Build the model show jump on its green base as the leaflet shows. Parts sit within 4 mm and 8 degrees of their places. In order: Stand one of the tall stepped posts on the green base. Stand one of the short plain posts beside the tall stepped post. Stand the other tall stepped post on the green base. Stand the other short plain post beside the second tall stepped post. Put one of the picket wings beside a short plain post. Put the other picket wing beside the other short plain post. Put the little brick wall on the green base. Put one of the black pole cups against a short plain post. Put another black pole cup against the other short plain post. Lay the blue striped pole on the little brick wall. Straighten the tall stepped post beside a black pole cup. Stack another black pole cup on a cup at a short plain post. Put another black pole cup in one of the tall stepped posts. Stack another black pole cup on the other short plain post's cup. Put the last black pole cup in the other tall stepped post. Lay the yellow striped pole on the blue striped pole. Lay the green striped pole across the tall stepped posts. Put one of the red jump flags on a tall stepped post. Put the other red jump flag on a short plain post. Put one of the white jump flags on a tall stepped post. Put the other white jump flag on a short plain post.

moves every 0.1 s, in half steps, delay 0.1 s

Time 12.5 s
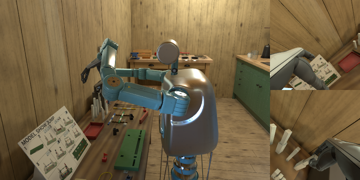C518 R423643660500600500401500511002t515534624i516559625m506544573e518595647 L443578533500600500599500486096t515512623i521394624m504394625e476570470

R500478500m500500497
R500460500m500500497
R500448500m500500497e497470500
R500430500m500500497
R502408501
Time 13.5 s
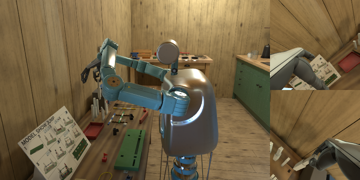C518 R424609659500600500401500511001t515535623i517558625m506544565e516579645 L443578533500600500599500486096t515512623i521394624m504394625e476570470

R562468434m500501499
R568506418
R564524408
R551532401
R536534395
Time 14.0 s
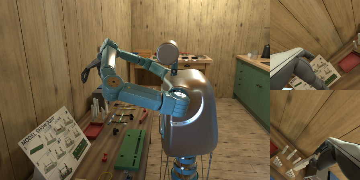C518 R439601641499600501401499511002t515535623i517558625m506545563e530578654 L443578534500600500599500486096t515512623i521394624m504394625e476570470

R521534391
R507536390e474498485
R498544396
R496556412
R496562435t503514496
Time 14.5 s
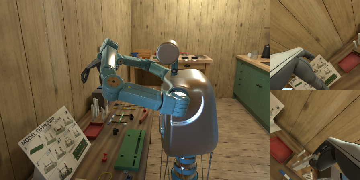C518 R444611613500600500401500511002t515535623i517558625m506545563e527579652 L443578533500600500599500486096t515512623i521394624m504394625e476570470

R499552464
R501536486
hold
R500504500
hold
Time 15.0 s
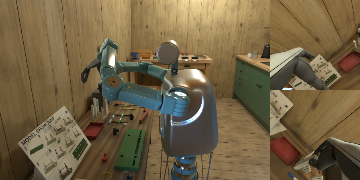C518 R444622604500600500401500511002t516535624i517558625m506545563e523583650 L443578533500600500599500486096t515512623i521394624m504394625e476570470

hold
R499496502 L500496500
R500484500e500504497 L503486500e501498508
R503468500e499502494 L504470501e505490514
R503456500e499498492 L504456501e510478517
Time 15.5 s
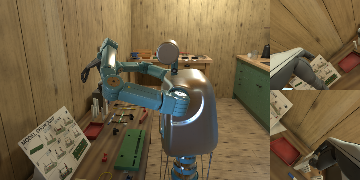C518 R444621604500600500401500511002t516535624i517558625m506545563e522584650 L443577533500600500599500486096t515512623i521394624m504394625e476570470

R502450501e498492489 L503450500e511470516
R500454500e501484488 L500454500e512468511
R500458500e501476488 L500458500e511466508
R500460500e501476488 L500460500e511468508
R498458499e501476488 L500458500e511466508
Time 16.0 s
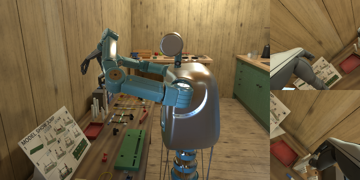C518 R444608604500600500401500511002t516535624i517558625m506545563e522580647 L444565533500600500599500486096t515512623i521394624m504394625e479562474

R498458499e501474488 L497460500e511466508
R500460500e501474488 L498460499e510466507
R500462500e503476490 L500462500e510468507
R500462500e500480487 L499462502e510466507
R498464499e498484486 L497464500e510468507
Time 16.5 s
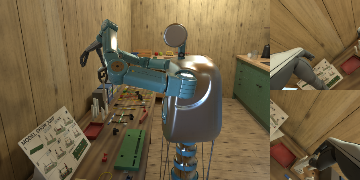C518 R444598604500600500401500511002t516535624i517558625m506545563e523574644 L443554533500600500599500486096t515512623i521394624m504394625e482553476

R497474500e501490486 L497474500e506476505
Re500502487 L497488500
hold
hold
hold
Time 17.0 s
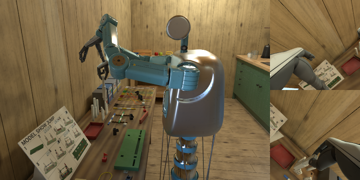C518 R444593604500600500401500511002t516535624i517558625m506545563e523572641 L443549533500600500599500486096t515512623i521394624m504394625e483548477

hold
R508504483500492500500
R515514464500484500500
R521524438500474500500 L500500500
R527530420500468500500
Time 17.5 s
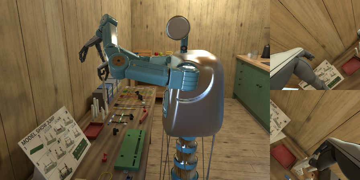C518 R445594600500600500400500506002t516535624i517558625m506545563e523573641 L443549533500600500599500486096t515512623i521394624m504394625e483548477

R532532409500462500500
R534534408500460500500
R535536406500460500500
R535536406500462500500
R535534406500462500500
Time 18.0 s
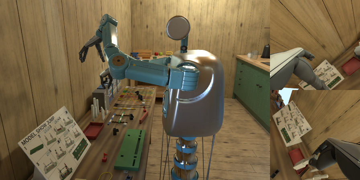C518 R453603577500600501404500472002t516535624i517558625m506545563e521580637 L443549533500600500599500486096t515512623i521394624m504394625e483548477

R534536408498460499500
R532536407498460499500
R532536407500462500500t502515495
R534536408500462500500
R535536406499460502500
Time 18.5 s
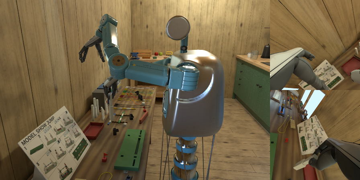C518 R462612553500600501420500441002t516535624i517558625m506545563e516586627 L443549533500600500599500486096t515512623i521394624m504394625e483548477

R535534406499460502500e480516453
R534534408500460500500
R532534407500462500500
R533536405498462499500
R534536408499460502500
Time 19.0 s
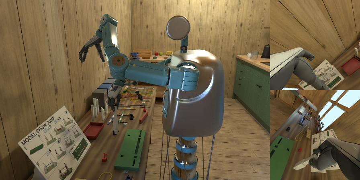C518 R471622528499600501446500416002t516535624i517558625m506545563e510591613 L443549533500600500599500486096t515512623i521394624m504394625e483548477

R532536409499460502500
R533540412499462502500
R530542420500466500500
R523538442498478499500
R513530465497490500500
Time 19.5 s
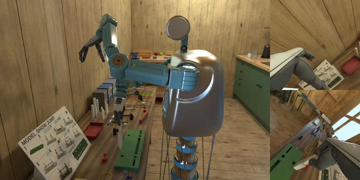C518 R480632504499600500478500402002t516535624i517558625m506545563e507595595 L443549533500600500599500486096t515512623i521394624m504394625e483548477

R506518485499496502500
hold
R500498500500500500500
R499498502
hold
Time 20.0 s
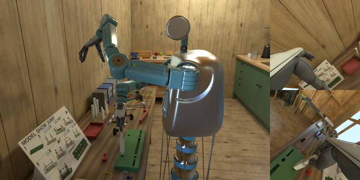C518 R482636499498600499483499401002t516535624i517558625m506545563e508597591 L443549533500600500599500486096t515512623i521394624m504394625e483548477

hold
R497504500500498500500
R496508502
R497510500500498500500
R499508502
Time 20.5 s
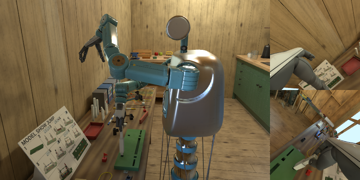C518 R481637500498600499484499401002t516535624i517558625m506545563e508597591 L443549533500600500599500486096t515512623i521394624m504394625e483548477

R500508500
R500510500
R500510500
R502512501
R502512501
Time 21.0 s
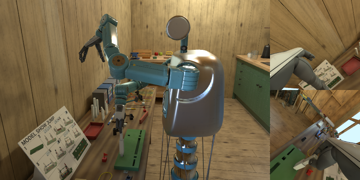C518 R481639500498600499484499401002t516535624i517558625m506545563e509598591 L443549533500600500599500486096t515512623i521394624m504394625e483548477

R500512500
R498512499
R500508500t503515494i501487495
R500504500
hold
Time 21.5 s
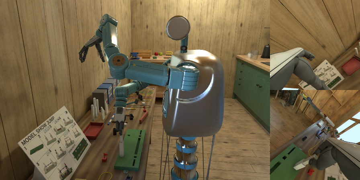C518 R481642500498600499484499401002t516535624i517558625m506545563e509599591 L443549533500600500599500486096t515512623i521394624m504394625e483548477

hold
hold
R500500500500490500500
R500500500500484500500
R500498500500488500500
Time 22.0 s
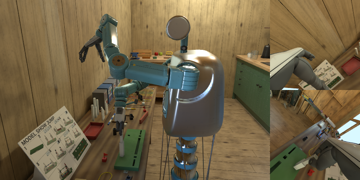C518 R481643500498600499489499401002t517535623i516559625m507545563e509599591 L443549533500600500599500486096t515512623i521394624m504394625e483548477

hold
R500500500500498500500
Rt500514495
hold
Rt500511497i501490497
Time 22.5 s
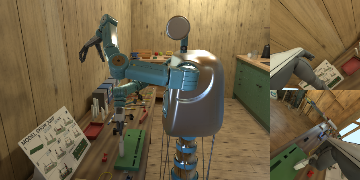C518 R481643500498600499493499400002t517535623i516559625m507545563e509598590 L443549533500600500599500486096t515512623i521394624m504394625e483548477

Rt501504499i501496499
Rt501500500i500501500
Rt501499500i500501500
Rt500498500i499502500
Rt500498500i500502500
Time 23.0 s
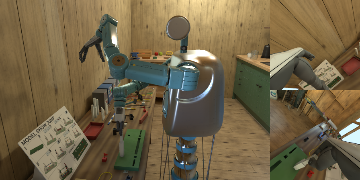C518 R481643500498600499493499400004t517534624i516561625m507545563e509598590 L443549533500600500599500486096t515512623i521394624m504394625e483548477

Rt500496500i500504500
Rt500496500m500500502
Rt499496500i500503500m500498504
Rt498497500m500499507
Ri499502500m500499504
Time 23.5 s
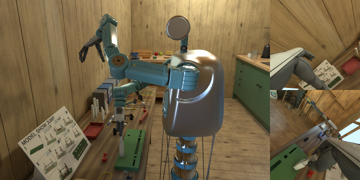C518 R481643500498600499493499400011t517529624i516565625m507544566e509598590 L443549533500600500599500486096t515512623i521394624m504394625e483548477

Rm500500503
Ri500501500m500500502
R500498500
R500496500m500500502
R500482500m500500502
R500464500500502500500m500500502
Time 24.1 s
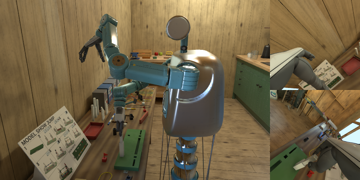C518 R481642500498600499493499400013t515527624i515567625m507543571e509598590 L443549533500600500599500486096t515512623i521394624m504394625e483548477

R500436500500512500500m500500502
R496414505500524500500m500500502e480460513
R481412533500534500500
R464426565500538500500
R451460593501542498500
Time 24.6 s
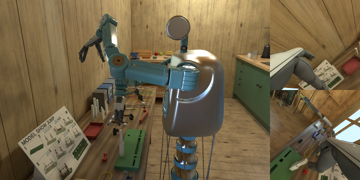C518 R479625502498600499478499403013t515527624i516567625m507543573e505591594 L443548533500600500599500486096t515512623i521394624m504394625e483548477

R443492607501542498500
R439512612500542500500
R439518612500542500500
R438520611500542500500
R438520611501540498500
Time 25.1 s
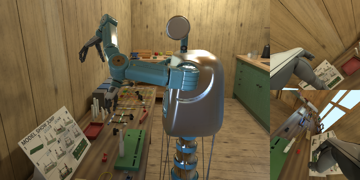C518 R465622530498600500443499418013t515527624i516567625m507543574e510590613 L443549533500600500599500486096t515512623i521394624m504394625e483548477

R439520612501540498500
R439520612500542500500
R439520612500542500500
R439518612500542500500e519492532
R438518611500542500500e514490525
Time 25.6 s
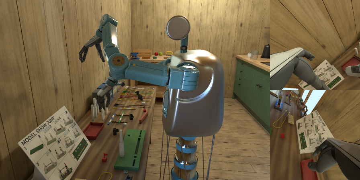C518 R448627559500600500416500445013t515527624i516567625m507543574e517591626 L443548533500600500599500486096t515512623i521394624m504394625e483548477

R438520611502542501500
R439520612500542500500
R439518612500542500500
R439518612500542500500
R439520609502540501500
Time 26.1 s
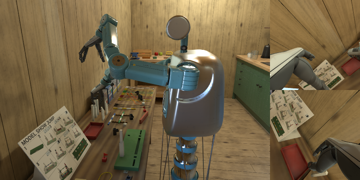C518 R432632589500600500402500481013t515527624i516567625m507543574e519589630 L443549533500600500599500486096t515512623i521394624m504394625e483548477

R443524600502538501500
R452526589502534501500
R465526564502522501500
R478524536502510501500
R489514514502504501500
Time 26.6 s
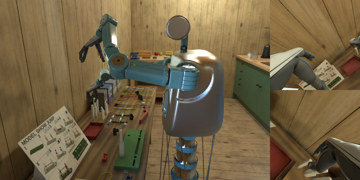C518 R419639614501600500401501512013t515527624i516567625m507543574e514587624 L443549533500600500599500486096t515512623i521394624m504394625e483548477

hold
R500500500
hold
hold
hold
R500512497t500501500i500498500
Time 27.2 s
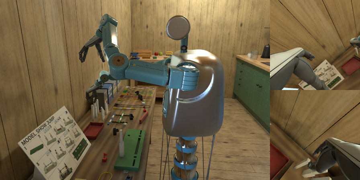C518 R418641616500600500401500514013t515527624i516567625m507543574e513587623 L443548533500600500599500486096t515512623i521394624m504394625e483548477

R500524497t500506499i500493499m500501499
R501538496t500501500i500498500m500501500
R501544498t500499500i500501500
R501540498499500502500t500497501m499500501
R500528500
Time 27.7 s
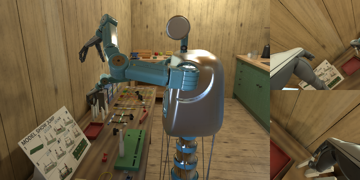C518 R418648615500600500401500514010t515530624i516564625m507544573e513590620 L443549533500600500599500486096t515512623i521394624m504394625e483548477

R500514500
hold
R500502500
hold
hold
Rt500503500i500499500
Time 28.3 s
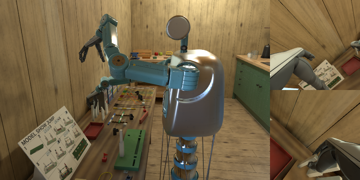C518 R418652615499600500401500514012t515527624i516566625m506544574e513591619 L443549533500600500599500486096t515512623i521394624m504394625e483548477

Rt500506500i500496500
hold
Rt500505500i500496500
Rt500504500i500496500
Rt500504500i500496500
Rt500501500i499500500
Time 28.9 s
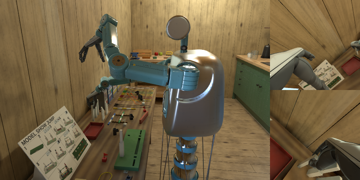C518 R418652615500600500401500514004t515534625i516561625m506544574e513591619 L443549533500600500599500486096t515512623i521394624m504394625e483548477

Rt500506498i500494498m500500499
Rt501512495i502488495m501500497
Rt502516494i503484494
R500498500m500500497
R500490500t501516495m500500497
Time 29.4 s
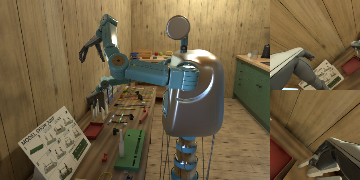C518 R418652615500600500401500514001t516536624i516559625m507544572e513591619 L443549533500600500599500486096t515512623i521394624m504394625e483548477

R500478500m500500497
R498464499m500500497
R500458500e500480517
R500462500m500500497e498482516
R500474500
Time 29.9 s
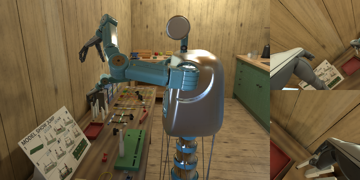C518 R418645615499600500401499514001t515536624i516559625m506544568e514589621 L443548533500600500599500486096t515512623i521394624m504394625e483547477

R500486500
Rm500500497
hold
hold
R506488492498498499500
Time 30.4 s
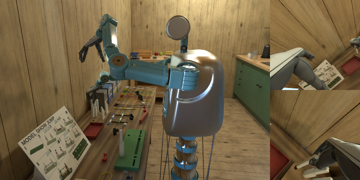C518 R418641615499600500401499514001t515536624i516559625m507544564e514588623 L443548533500600500599500486096t515512623i521394624m504394625e483548477

R514474478500494500500
R533468452500484500500
R550476430500474500500
R559486414500468500500
R564494408500466500500
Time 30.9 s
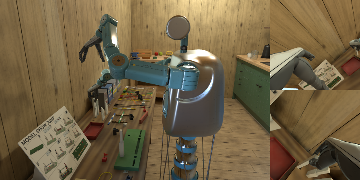C518 R424636606499600500400499503001t515536624i516560625m507544563e518588628 L443548533500600500599500486096t515512623i521394624m504394625e483548477

R566498404498464499500e520508517
R566500404498464499500
R566500404498464499500
R566500407501466498500
R565498406500466500500
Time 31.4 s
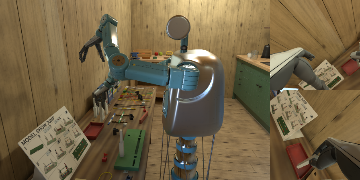C518 R441635581499600500404499472001t515536624i516559625m507544563e523592632 L443548533500600500599500486096t515512623i521394624m504394625e483547477

R566500404498466499500
R565500406498464499500t503515495m500501500
R565498406498464499500
R565500406498466499500
R565500406500466500500e480508470
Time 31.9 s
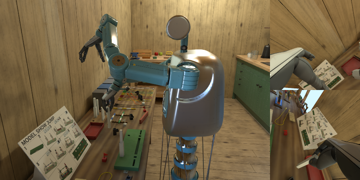C518 R458635557499600499418499443001t516536624i516559625m507545563e522595629 L443549533500600500599500486096t515512623i521394624m504394625e483547477

R565500406500466500500e478506466
R564498408500466500500
R564498408498466499500
R565498406498466499500
R565500406500466500500
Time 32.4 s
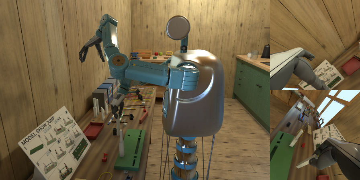C518 R476634532499600499439499421001t516536624i516559625m507545563e517598618 L443548533500600500599500486096t515512623i521394624m504394625e483547477

R564500408500466500500
R564504408500466500500
R562512409498466499500
R558528419498466499500
R548542431497470500500
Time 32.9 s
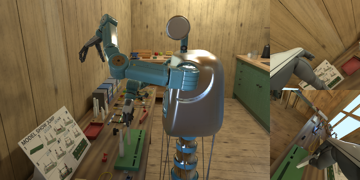C518 R493636507500600499467499406001t516536624i516559625m507545563e512600601 L443549533500600500599500486096t515512623i521394624m504394625e483548477

R529546457499480502500
R514540481500490500500
R504524495
hold
hold
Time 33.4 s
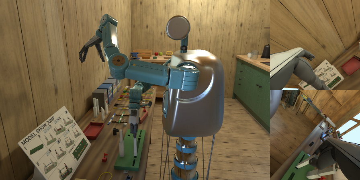C518 R500645497500600499482499402001t516536624i516559625m507545563e513604593 L443549533500600500599500486096t515512623i521394624m504394625e483548477

hold
R500502500499498502500
R498508499499496502500
R497510500502494501500
R497508500
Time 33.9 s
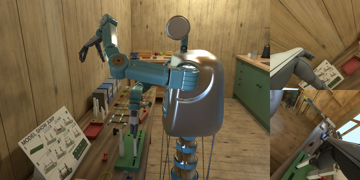C518 R500646497499600498484498401001t516536624i516559625m507545563e513605593 L443548533500600500599500486096t515512623i521394624m504394625e483548477

R500508500t501515494
R500510500
R500510500
R500510500
R500512500
